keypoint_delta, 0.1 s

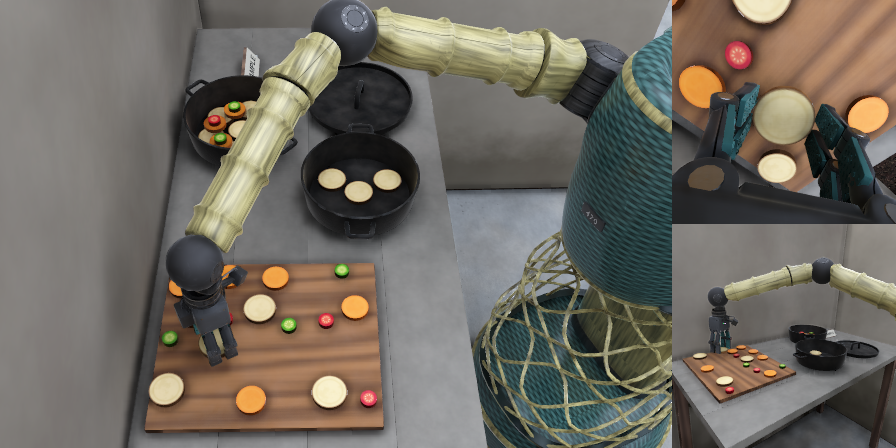R -216 1113 644, 0 100 1, 47 1 -88, 61. Base. Camera 1993, 0 78 63, 100 0 0

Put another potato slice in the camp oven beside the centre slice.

R520493524497500493502500506 B500500500
